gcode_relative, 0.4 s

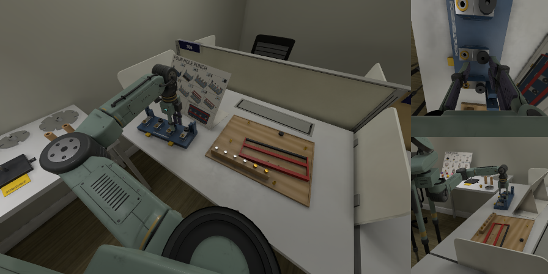R 698 269 74, 0 1 -100, 98 -18 0, 38. Base. Head 12 48. Camera 233 16 543, 65 14 -74, 21 -98 0

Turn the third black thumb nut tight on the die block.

G91 G1 X5.0 Y40.5 Z0.4 A0.0 B0.0 C0.0 S38.9
